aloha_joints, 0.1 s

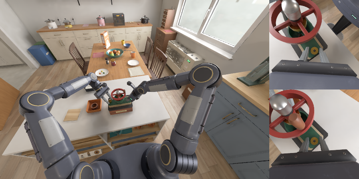R joints 15 36 30 110 -44 20 -7, 508 -69 122, 36 42 -84, 76 -64 0, 35. L joints 14 57 34 69 -18 81 -109, 514 87 125, -36 -42 -83, -76 65 1, 36. Torso joints 508. Base. Camera 51 -17 721, 66 -15 -73, -22 -98 0
[0.240, 0.995, 0.593, 1.204, -0.313, 1.412, -1.898, 0.32, 0.261, 0.636, 0.526, 1.928, -0.769, 0.348, -0.130, 0.32, 0.508, 0.000, 0.000, 0.000]

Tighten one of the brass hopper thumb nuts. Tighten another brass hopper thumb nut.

[0.305, 0.886, 0.574, 1.387, -0.232, 1.157, -1.679, 0.32, 0.510, 0.790, 0.830, 1.804, -0.690, 0.601, -0.602, 0.32, 0.508, 0.000, 0.000, 0.000]
